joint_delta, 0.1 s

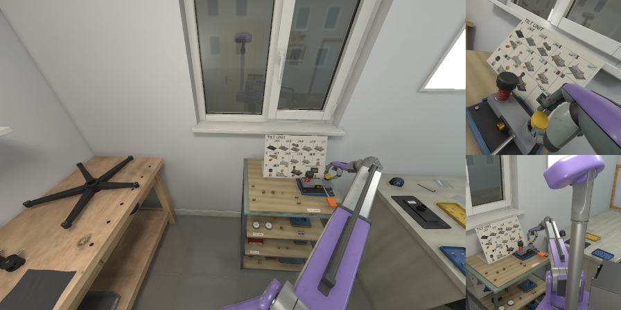R joints 58 90 292 45 -79 -63, 592 -591 128, 11 21 -97, 99 7 13, 28, tips 15 25 122, 24 68 123, 6 68 123, -8 29 64, -17 31 57. Torso joints 703. Base. Camera 41 149 798, 79 -18 -59, -23 -97 0

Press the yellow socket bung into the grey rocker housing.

R500496500500503497485t501515496i499492498m500492498r500500499l501500501 B500500500
